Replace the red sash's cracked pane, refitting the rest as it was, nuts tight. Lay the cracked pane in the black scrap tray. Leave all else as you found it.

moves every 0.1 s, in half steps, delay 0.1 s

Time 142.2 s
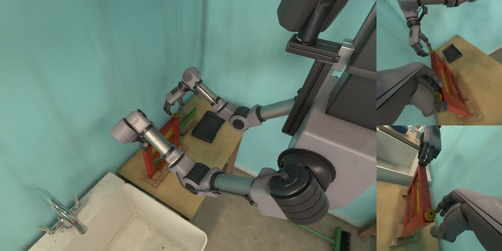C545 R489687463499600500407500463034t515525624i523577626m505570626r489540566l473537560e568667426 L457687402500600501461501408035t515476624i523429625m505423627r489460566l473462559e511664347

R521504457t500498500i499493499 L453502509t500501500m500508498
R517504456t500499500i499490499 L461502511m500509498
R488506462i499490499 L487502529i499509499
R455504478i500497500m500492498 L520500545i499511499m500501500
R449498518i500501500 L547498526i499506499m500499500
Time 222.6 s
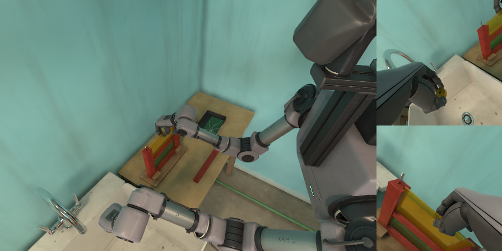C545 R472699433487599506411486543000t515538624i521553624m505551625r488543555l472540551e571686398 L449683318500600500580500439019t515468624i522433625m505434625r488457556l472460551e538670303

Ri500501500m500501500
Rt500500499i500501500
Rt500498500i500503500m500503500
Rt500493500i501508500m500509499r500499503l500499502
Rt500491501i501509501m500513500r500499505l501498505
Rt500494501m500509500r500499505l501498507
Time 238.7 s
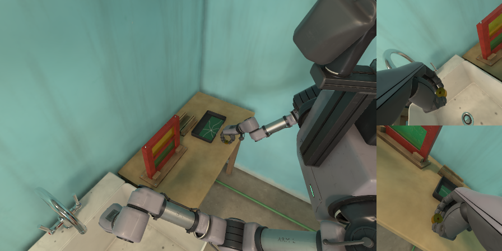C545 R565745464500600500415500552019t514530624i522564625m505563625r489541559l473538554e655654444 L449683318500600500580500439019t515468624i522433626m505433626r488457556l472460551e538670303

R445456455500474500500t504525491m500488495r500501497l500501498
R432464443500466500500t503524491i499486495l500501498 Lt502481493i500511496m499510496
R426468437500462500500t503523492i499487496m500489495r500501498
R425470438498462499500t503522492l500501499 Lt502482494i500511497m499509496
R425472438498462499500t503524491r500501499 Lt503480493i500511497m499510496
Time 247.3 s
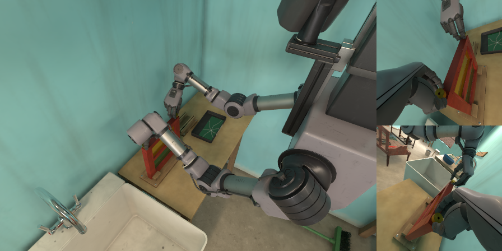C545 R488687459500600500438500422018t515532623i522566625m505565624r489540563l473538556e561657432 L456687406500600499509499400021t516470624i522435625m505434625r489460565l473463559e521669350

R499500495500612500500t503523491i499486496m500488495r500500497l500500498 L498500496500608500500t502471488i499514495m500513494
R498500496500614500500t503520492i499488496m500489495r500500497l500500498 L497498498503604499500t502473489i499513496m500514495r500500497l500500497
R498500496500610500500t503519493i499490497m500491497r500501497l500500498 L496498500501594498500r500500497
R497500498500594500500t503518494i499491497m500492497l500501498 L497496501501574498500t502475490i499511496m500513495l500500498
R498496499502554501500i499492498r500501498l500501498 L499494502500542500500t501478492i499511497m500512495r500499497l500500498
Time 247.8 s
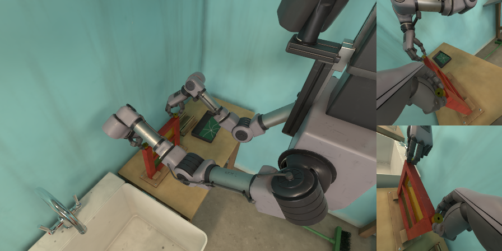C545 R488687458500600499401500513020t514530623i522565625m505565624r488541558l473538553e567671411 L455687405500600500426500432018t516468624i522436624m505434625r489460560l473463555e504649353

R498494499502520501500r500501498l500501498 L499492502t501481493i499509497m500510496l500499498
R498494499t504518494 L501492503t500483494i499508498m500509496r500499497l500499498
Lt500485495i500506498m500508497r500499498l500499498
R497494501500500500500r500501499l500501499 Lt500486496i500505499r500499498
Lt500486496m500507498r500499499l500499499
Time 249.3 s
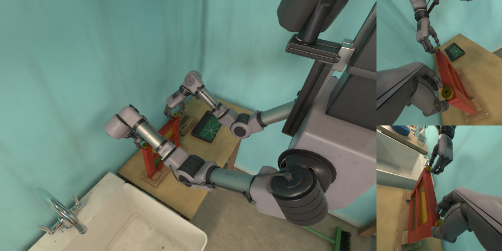C545 R491686455499600500407499463029t515526623i523570625m505570625r488542556l473539552e568670419 L450686406500600500461500408030t515474624i523429625m505429625r488459557l473462553e507656350

R502504539t500499500m500499500r500499504l500499503 L530504474t500502500r500501503l500500502
R489504545t499497501m500493499 L543506475i499509499
R487504541i500497500m500492499 L542506481i499512499
R470504515i499492499 L535506512i499510498m500507498
R456502480i499491499m500499500 L520504545i500502500m500509498
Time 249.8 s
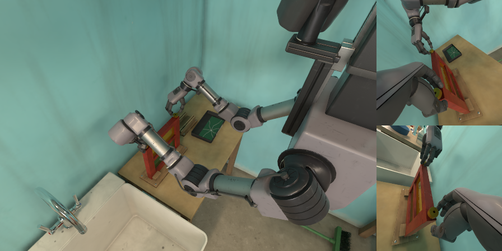C545 R488687463500600499407500462030t515525624i523572625m505568625r488541560l473538555e566665427 L459687403500600500461500408030t515476624i522434625m505427626r489460560l473462554e513664348

R473500451m500501500 L482500550i500498500r500500501l500500501
R511500443t500499500i500501500m500502500r500499503l500500503 L449500530i500496501m500501500r500500504l500501503
R543502463500500500500t504504500 L444498492m500499501
R553500497t506509500l500500502 L460498462t495490499r500500502l500500502
R535502528t502504500r500500501l500500501 L497502458i500499500r500500501l500500501
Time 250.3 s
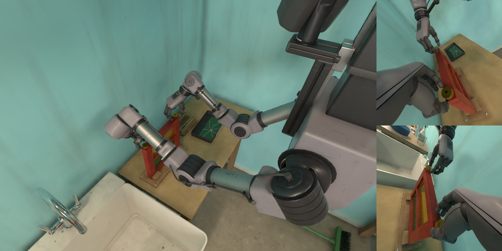C545 R491686455499600500407499463032t515523624i523570625m505571625r489540563l473538557e568670419 L450686406500600500461500408033t515477624i523428626m505430625r489460564l473463557e506656350

R502502539t500501500m500499500r500500502l500500501 L530502474t500499501r500500501l500500501
R490502548t500499500 L545504476i499508499
R486504543i500498500m500492499r500500501 L544504482t501501500i499511498
R468504514t500499500i499492499 L535506512i499509499m500507498
R454502479i499491499m500499500 L520504545i500501500m500509497
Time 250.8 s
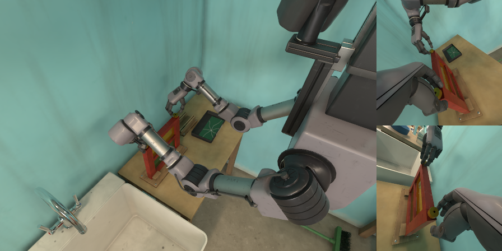C545 R487687463500600500407500462032t515524624i523572625m505569625r489540565l473538558e566665427 L459687404500600500461500408031t515476624i522432625m505428626r489460564l473463558e513664348

R475498452m500501500 L482498550i500498501
R511500443i500500501r500500501l500500501 L451498531m500501500r500500501l500500501
R542502465i500502500m500501500 L445498490t495496500m500499501
R552500499t505509499i500502500 L461498460t494490499i500499500
R535500528t501504500 L496502460t498496500m500499500
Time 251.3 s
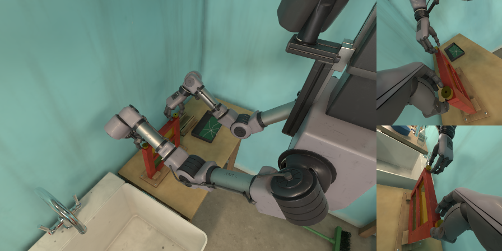C545 R491687455499600500407500463033t515523624i523570625m505571625r489540566l473538559e568670419 L450686406500600500461500408033t515477624i523428626m505430625r489460565l473463559e507656349

R502502539t500501500 L530504474t500499500
R490504548 L544504477i499508499
R486502543m500492498 L544504482t501501500i499511498
R468502514t500499500i499492499m500497499 L535506512i499509498m500508498
R455502478i499491499 L520504545i500501500m500509498
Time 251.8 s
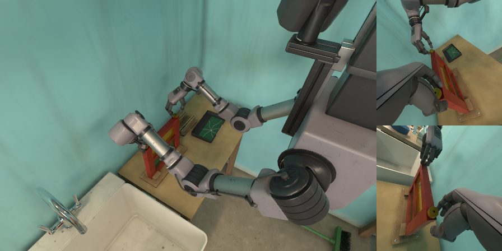C545 R487687463500600500407500462032t515524624i523572625m505569625r489540566l473538559e566665427 L459687403500600500461500408032t515477624i522432625m505427625r489460565l473463559e513664348

R473500451i500496500m500501501 L483498551i500498501
R511500446i500500501 L452498529m500500501
R542502465t504505500 L445498490t495495499
R553500497t505509500i500502500 L458498461t495490499
R535500528 L496500460
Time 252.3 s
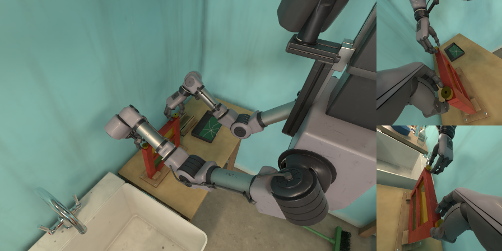C545 R492687456499600500407499463034t516524625i523570626m505574626r489540566l473538559e568670419 L450686405500600500461500408034t515477624i523425626m505430626r489460565l473463559e507656349

R504502540t500501500 L530502474t500499500r500500501
R490502548t499499500m500494498 L544504477i499508499
R486502543m500492498 L544504482i499510498m500500499
R468502514i499492499 L536506510i499509498m500507498
R454502479i499491499m500499500 L520504545i500501499m500509497
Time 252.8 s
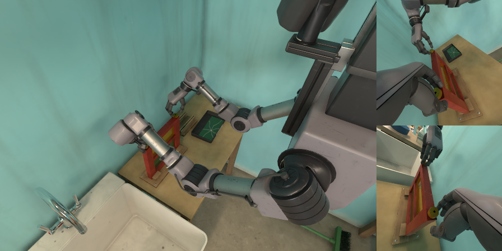C545 R487687463500600500407500462032t515523625i523572626m505569625r489540566l473538559e566665427 L459687404500600500461500408032t515476624i522432625m505427626r489460566l473463559e513664348

R473500451m500501501 L482498550i500498500m500504499
R511498446i500501500m500502500 L452498529i500497501m500500501
R542500465i500501500m500501500 L447498491m500499501
R554500500t506509499 L460498462t495490499
R535502528t502504499 L497500458t499496500
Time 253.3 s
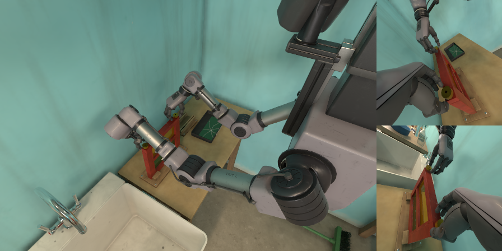C545 R491687455499600500407500463033t515523625i523570625m505571625r489540566l473538559e568670419 L450687406500600500461500408033t515477624i523428626m505430626r489460566l473463559e507656349

R502502539t500501500 L530502474t500499500
R488502547m500493499 L544504477t501501500i499508499
R488502544i500498500m500492498 L543504479i499511499
R481504519i499493499 L532506501i499509498m500507498
R475502487i499491499m500500499 L513504524i500502499m500510497
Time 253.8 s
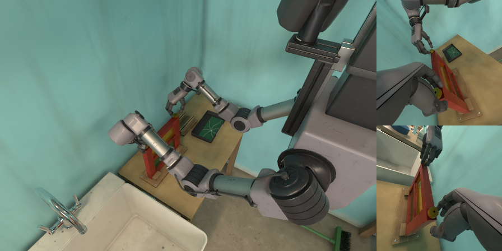C545 R488687464500600500407500462033t515523625i523574626m505569625r489540566l473538559e567666427 L459687403500600500461500408033t515477624i522432625m505426626r489460566l473463559e513665347

R484500472i499494499m500501501 L491500527i500498500
R502500473i500499500 L476498516m500501500
R509502482i500502500m500501501 L482500506m500498501
hold
R502500501 L499500502
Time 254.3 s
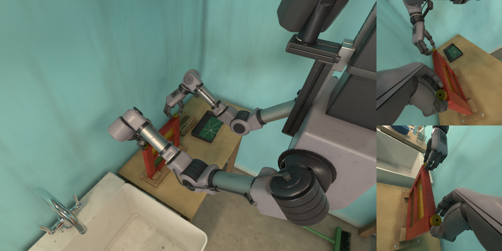C545 R487687458500600500407500463032t515523625i523570625m505570626r489540566l473538559e566667423 L455687407500600500461500408032t515477624i523430625m505430625r489460566l473463559e511660350

hold
R497500501 L503500499
R487500511 L518500501
R477498514 L524500507
R490498485 L493500519
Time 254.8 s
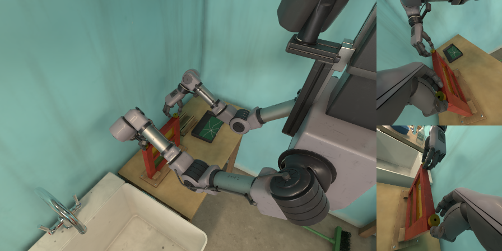C545 R485687460500600500407500462033t515522625i523570625m505570626r489540566l473538559e564664424 L458687407500600500461500408033t515478625i523430625m505430625r489460566l473463559e513662351

R512500453 L458498524
R538502464 L448498494t497495499
R552500499t504507499 L462498463t497492499
R533500527 L498502461t499497500
R501502538t501501500m500498499 L529502475500498500500t500499500
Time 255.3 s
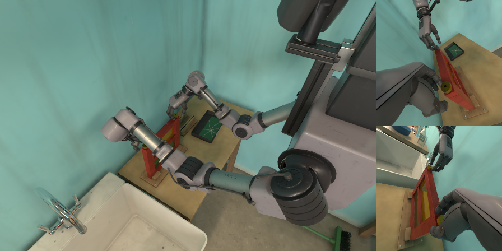C545 R492687457499600500407499462035t515524624i523570625m505577627r489540566l473538559e569670421 L450686405500600501461500408035t514476624i523422626m505430625r489460566l473463559e507657348

R488502547t500499500m500492498 L542504476t501501500i499508499
R487502541m500491498 L542504481i499512499
R469504512i499491499m500496499 L536506510i499510499m500508498
R455502478500500500500i499490499m500500501 L520504545i500503500m500510498
R473498451m500502500 L482498550i500498500
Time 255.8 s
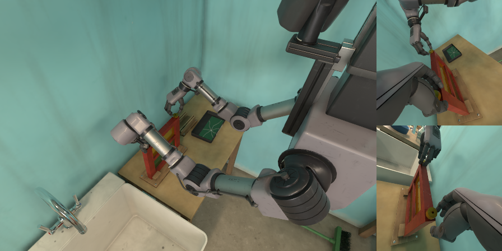C545 R484687460500600500407500462032t515522624i522569625m505569625r489540566l473538559e564664426 L459687408500600500462500408032t516478624i522432625m505430625r489460566l473463559e514663350

R510498445i500500501 L451496531m500501500
R543502463t503504500m500501500 L447498491m500499500
R553500497t504508499i500502500 L461500460t496491499
R535502528t501503500 L496502460t499496500
R501502540 L528502473t500499500
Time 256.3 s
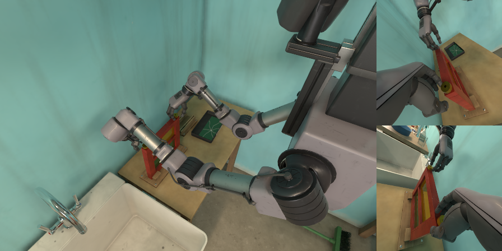C545 R492687456499600500407499462035t515524624i523570625m505577627r489540566l473538559e569671421 L450686405500600501462500408035t514476624i523422626m505430625r489460566l473463559e507658348

R488502547m500492498 L544504477i499509499
R487502541m500491498 L544504482i499512499
R470504515i499492499m500496499 L538506511i499511499
R454502479i499490499m500500501 L521504543i500503499m500510498
R473498451m500502501 L482498550i500499500
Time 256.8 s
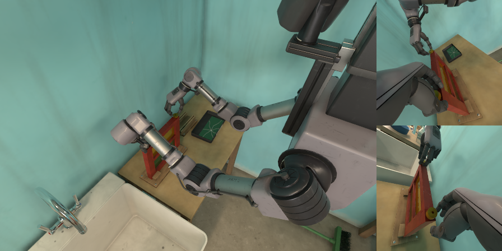C545 R485687462500600499407500462031t515524624i523570625m505569625r489540566l473538559e564664426 L459687406500600500462500408030t515476624i522433625m505430625r489460566l473463559e514663350

R511498443i500499500 L451498531i500497500m500501500
R542502465i500502500 L447498491m500499501
R553500497t505508499 L461498460t496491499
R535500528t501503499 L497500458m500499500
R502502539m500499499 L528502473t500499500i500502500
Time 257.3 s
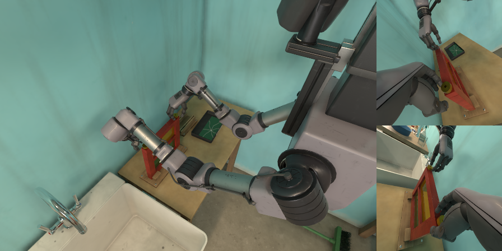C545 R492687456499600500407499462034t516524624i523570625m505577627r489540566l473538559e569671421 L450686405500600501462500408035t514476624i523422626m505430626r489460566l473463559e507658348

R488502547t499499500m500493498 L544504477i499508499
R486502543m500491498 L544504482t501501500i499512499
R469504516i499492500 L539506509i499511499
R455502478i499491499m500499500 L521504543i500503500m500510498
R473500451m500501500 L482500550i500499500m500505499
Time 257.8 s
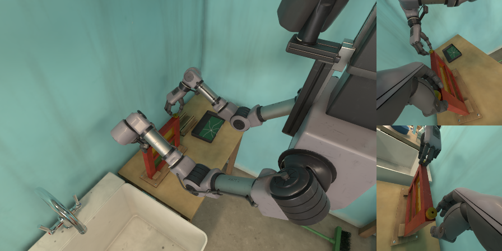C545 R485687461500600499407500462031t515523624i523570626m505568625r489540566l473538559e564664426 L459687406500600500462500408030t515477624i522433625m505429625r489460566l473463559e514663350

R510498445i500500499m500502500 L451498531i500497500m500501500
R542502465t504504500i500502500 L447498491m500499500
R554500495t506508500 L461498460t496491499
R535502528t502504500 L497502458t499497500
R501502540t500501500 L528502473
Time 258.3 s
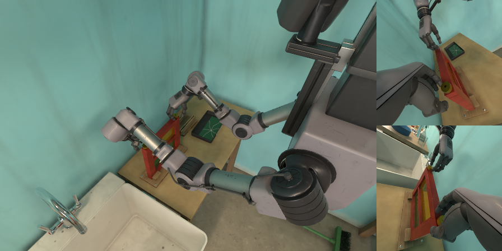C545 R492687456499600500407499462035t516524624i523570625m505577626r489540566l473538559e569671421 L450687404500600501462500408035t514476624i523422626m505430625r489460566l473463559e507658348

R488502547m500493499 L544504477i499509499
R487502541m500491499 L544504482i499512499
R470502515i499492499m500496499 L538506511i499511499
R455502478i499490499m500499500 L520504545i500503500m500510498
R473500451i500495500m500501500 L482498550i500499500
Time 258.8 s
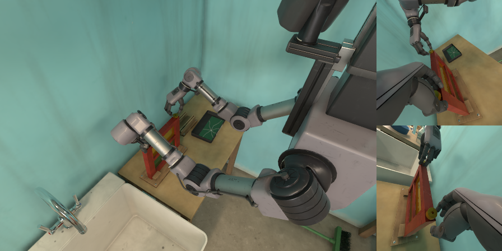C545 R484687460500600500407500462032t514522625i522569625m505569625r489540566l473538559e564664425 L459687408500600500462500408032t516478625i522433625m505430625r489460566l473463559e514663350

R511500446i500500501m500502500 L450498528i500497500m500501500
R543502463i500502500 L445498490m500499500
R553500497t505508499m500501500 L461498460t496491498
R535500528t501503500 L497502458t499497499
R503502542 L530502474
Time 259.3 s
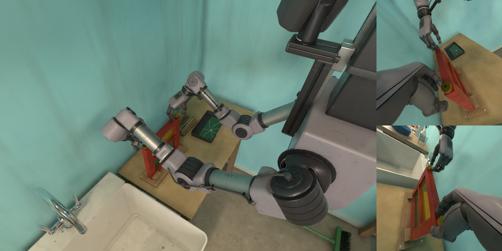C545 R492687456499600500407499462035t515524624i523570625m505577626r489540566l473538559e569671421 L450687405500600501462500408035t514476624i523422626m505430625r489460566l473463559e507658348

R489502549m500493499 L544504477t501501500i499509499
R488502544m500491498 L543504479i499512499
R480502518t500499500i499492499m500495499 L533506499i499511499m500507499
R473502486i499490499m500499500 L516506524i500505499m500510498
R484500472i499493500m500501501 L489500526i500499500m500508499
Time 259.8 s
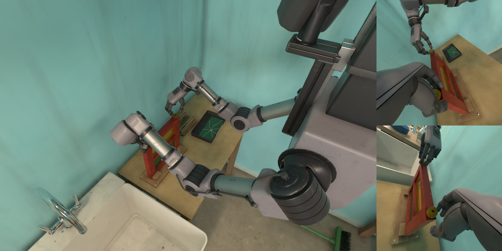C545 R487688462500600500407500462031t515523625i523570625m505569625r489540566l473538559e566665426 L459688404500600500462500408030t515476624i522433625m505429625r489460566l473463559e513664349

R504500474i500498500 L476498516i500497501m500502500
R509502482i500502500m500501500 L484500504m500499500
L495500501i500498500
Lm500498500
hold
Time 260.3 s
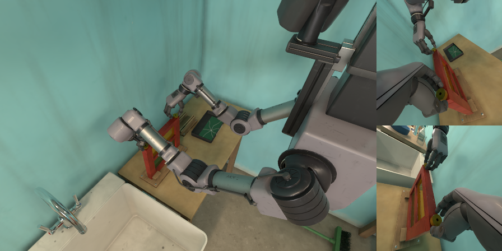C545 R487687459500600500407500462032t515523625i523570625m505570625r489540566l473538559e566667423 L455687407500600500462500408032t515477624i523430625m505430625r489460566l473463559e510660350

R503500499500494500500t500501500i500499500m500499500 L504500500
R504500500500466500500 L519500504
R508500502500436500500 L527500509500502500500
R507498504500422500500 L497500521
R501498503500418500500t500502500i500499500m500498500 L459498525t500499500
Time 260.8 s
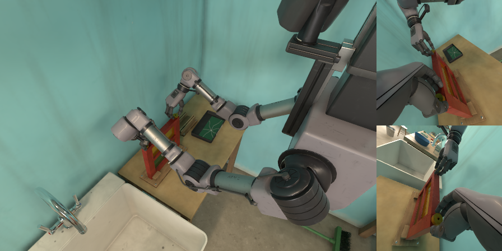C545 R489688459500600500430500428031t515524625i522569625m505570625r489540566l473538559e563660430 L458688408500600500461500408037t517481624i523429625m505430625r489460566l473463559e512660351

R495498504500422500500t500506500i500496500m500499500 L448496497t498495500
R497496505500430500500 L460496466t497492500
R502500501500480500500t500501500i500499500m500499500 L494502456t499497500
R504502498500540500500t500508498i500495499m500495499r500500499l500500499 L526502472
R507504497500582500500t502519493i499490497m500490496r500500497l500500497 L545506476t500501500i499507499
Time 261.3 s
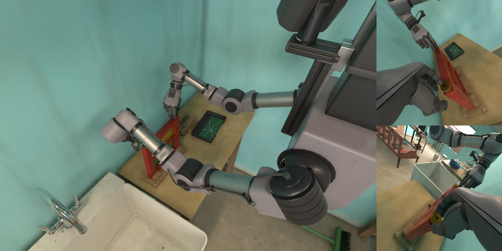C545 R488687459500600500455500411024t515529624i522569626m505567625r489540566l473538559e558651434 L452687404500600501461501408035t515476624i523421626m505430625r489460566l473463559e508659348

R503504495500604500500t503529488i499483495m500485494 L546506478i499511499
R500504496500612500500r500500497 L538506507i499510499m500506499
R500502493498616499500t505522492i499486496m500488496l500500498 L525504541i500503500m500510498
R498502496500610500500t504509498i500496499m500496499r500501500l500501500 L487498553i500499500m500505499
R497502498502594501500t504500500i500503500m500501500r500500502l500500501 L452498534i500497500m500501500
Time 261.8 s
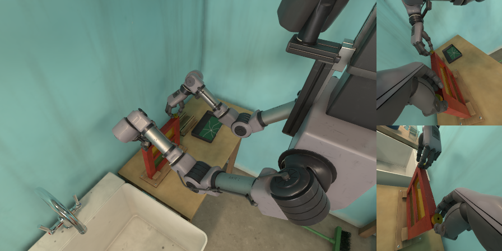C545 R489687458500600499400500491019t510531623i522566625m505566625r489540562l473538555e567671415 L458688408501600499461500408033t518480625i522432625m505431625r489460566l473463559e513661351

R497500501500560500500 L442496495m500499500
R497500501500522500500t504500500i500503501m500500499 L457496467t495493499
Ri500503501m500501500 L494502456m500499500
Rt501501499i500502500 L526500472t500499500
Rt501502499i500500499 L544504477i499507499
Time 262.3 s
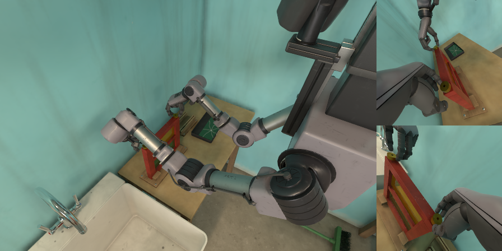C545 R488687459500600500402500517026t513528624i523570626m505568624r489540564l473538557e567672409 L452687404500600501461501408036t514476624i523421626m505430625r489460566l473463559e508660348

Ri500499500 L544504477i499510499
L533506496i499509499
Rt501503499 L514504523i500502500m500509498
L491498530m500508499
L478498517500496500500t500499500m500502500
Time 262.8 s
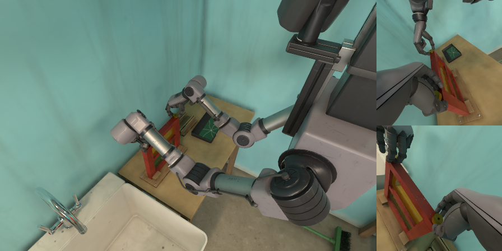C545 R488687458500600500401500517025t514529623i522569626m505568625r489540564l473538557e567672408 L458687406500600500461500408030t515476625i522431625m505431625r489460566l473463559e512662349

Rt500503500 L481500500500468500500
L494500494500436500500
L504502498500422500500
Rt501504500 L503500499500418500500t500498500i500501500m500501500
L501500503500416500500t500495500i500504500m500505500
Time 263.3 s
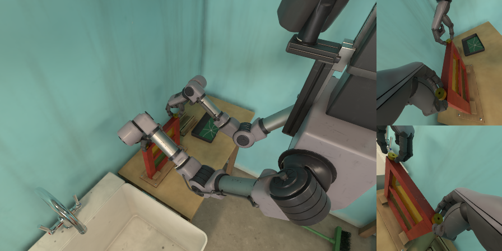C545 R488687458500600500401500517025t514529624i522569626m505568625r489540564l473538557e567672408 L455687406501600500515500401029t515475625i522431625m505431625r489460566l473463559e522670350

Rt500504499 L501500503499424502500
Rt500504499 L500500500499482502500t500499500i500502500m500501500
L499500497499550502500t501493498i500502499m500503498r500500499
Rt500503499 L498500496500590500500t502484495i500506498m500507497r500500497l500500498
L498500499500604500500t503476491i499511496m500512495
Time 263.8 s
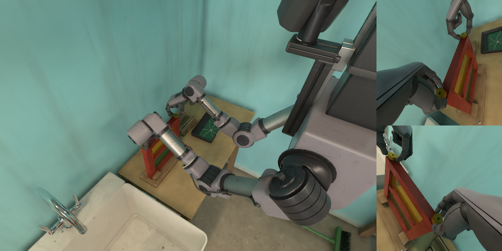C545 R488687458500600500401500517025t513529624i522569626m505568625r489540564l473538557e567672408 L455687406500600500511500401021t516470624i522433625m505433625r489460565l473463559e521669350

L498498499500608500500t502472488i499515495m500514494r500500497l500500497
L497498498501606498500t500477491i499512496m500512495
L498498499501594498500t498492498i500504499m500504499r500499500l500500501
L501498498501576498500t498501500i500500501m500499500r500500502
L501498498501546498500t498502500i500499500m500498500
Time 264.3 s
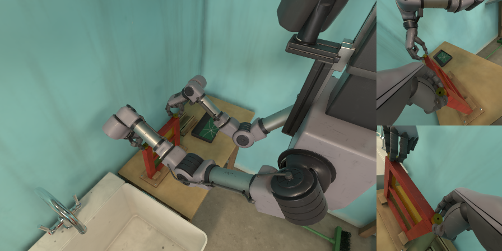C545 R488687458500600500401500517024t514529623i522569626m505568625r489540564l473538557e567672408 L455688405500600500429500429020t519468623i522434625m505433625r489459563l473463557e504649353

L500498500500516500500
L500498500t498502500i500498500m500499500
Li500499500
R499500502500496500500t500504499 L497500501500496500500i500501500
R499500502500462500500 L497500501500462500500i500501500
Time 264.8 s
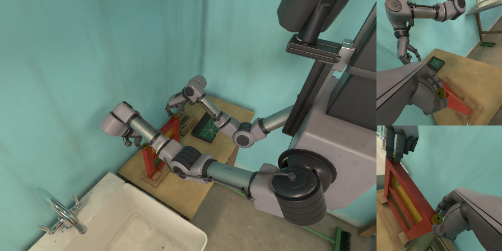C545 R488688458500600500401500516024t514529623i522569626m505568625r489540564l473538557e567672409 L455687405500600500425500434025t517471624i522432625m505431625r489460565l473463558e503647354

R499500502500424500500t501500500i500498500m500500501r500500502l500500503 L500500500500424500500t498502501i500499500r500500502l500500502
R502498504500404500500t501498501i499495500m500497501 L503502499500402500500t498499501m500504500
R501498505500400500500m500496501 L502500501500398500500t499497500i500502500m500502500r500500501l500500501
R501498503499432502500t502512497i499493498m500494498l500500499 L500498500502432501500t502475491i499513497m500512495r500500498l500499498
R502498501t503529489i499486495m500488494r500500497l500500497 Lt505459478i498523492m500520490r500500497l500500497
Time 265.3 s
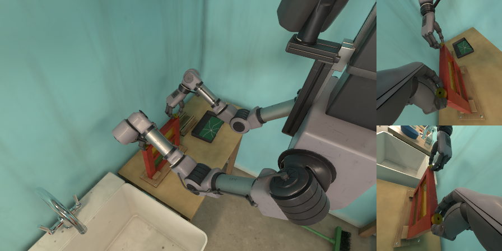C545 R488687459500600500417500445023t515529624i522567626m505566626r489540566l473538560e565664426 L455687406500600500491500400022t515470624i522433625m505433625r489460566l473462559e517667348

R503500499500518500500t504534485i499482493m500485492 L498500499500520500500t506459477i498523492m500521490r500500497
R501500498500550500500t504527489i499485495m500487494r500500497l500500498 L498498499500552500500t505466483i498520493m500519492r500500497l500500498
R499498497500564500500t505526490i499483494m500487494r500500497l500500498 L496498500500566500500t503471487i499517495m500517494r500500497l500500498
R499498497500570500500t507524492i499486496m500488495l500500498 L497498501500572500500t501471487m500516494r500500497l500500498
R498500499500572500500t507521493i499488497m500489496r500500497l500500498 L500500500500572500500t500473488m500514494r500500497l500500498
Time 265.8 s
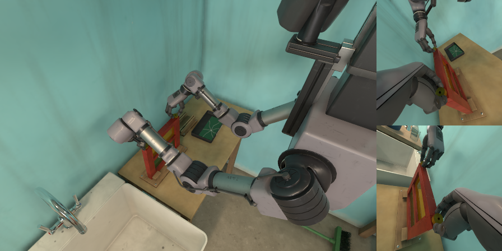C545 R488688458500600500401500483019t511531623i522564625m505565625r489540561l473538555e567670417 L454687406500600500452500413018t519467623i522433625m505435625r489460561l473462555e508658350

R499500502500570500500t507517495i499492498m500491497l500500498 L501500498500570500500t498480492i499513496m500510496
R499500502500548500500t503508498i500497499m500496499r500500499l500501500 L502498497498550499500t498492498i500506499m500504499r500499500
R501498503503520499500t501501500i500501500m500500499r500500502l500500501 L503498495498522499500t499500500i500501500m500499500r500500502l500500501
R502500501t501501500i500501500m500501500r500500502 Lt498501500i500501500
Rt500500499m500502500 L502500497i500499500m500500499
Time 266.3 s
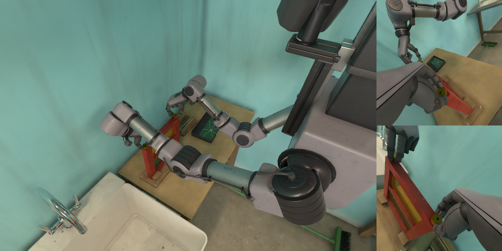C545 R488687458500600500401500517023t511529624i522567625m505566625r489540561l473538555e567672408 L455687405500600500425500434022t519469624i522432626m505432625r489459561l473462555e503647354

Rt500500499i500500499m500501500 Lt499500500m500500499
Rt500499499i500502499m500503500 Lt500502500i500497500m500499500
Rt500498500i500503500m500503500 Lt500503500i500497500m500498500
R500500500t501498500 Li500498500
Ri500501500m500499500 Lt500501500i500500499
Rt502498501i500499500m500499500r500500502l500500502 Li500502500
Rt503498501r500500503l500500503 Lt499503500i500502500m500501500r500500502l500500502
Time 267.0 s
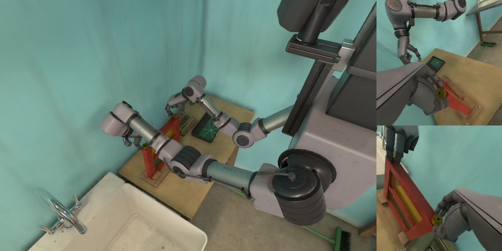C545 R488687458500600500401500517028t511526623i522569625m505569625r489540562l473538556e567672408 L455687405500600500425500434027t519472624i523429625m505430625r489460561l473462555e503646354

Ri500500501r500500504l500500503 Lt498503500r500500503l500500503
Rt502499500m500501500l500500502 Lt497503501r500500504l500500503
R500490500i500501500 L500490500l500500502
R500478500t501499500r500500501l500500501 L500478500t499503500i500498500m500499500
R505466503t501496501i500505500m500505501 L493468500500496500500t499506500i500495500m500495500l500500501
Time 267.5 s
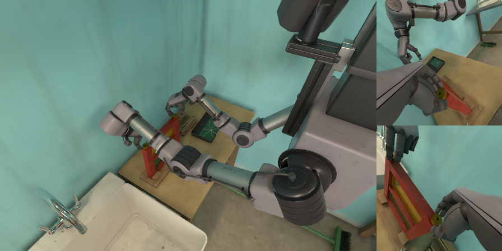C545 R488685458500600500401500517030t514524624i522569625m505569625r489540566l473538559e566671408 L455685405500600500425500434030t516475624i522430625m505430625r489460565l473462559e503646354

R514460511t501492500i501508500m500508500 L487466502503490499500t499509500i501492500m500492500r500500501
R533472522t500491500i501509500m500509500 L477480503504480498500t499509500i501492500m500492500
R555488533m500506500 L466502503505470496500
R570496523498498499500 L465514500505466496500t500503500
R576494506 L470514496508466495500m500499500
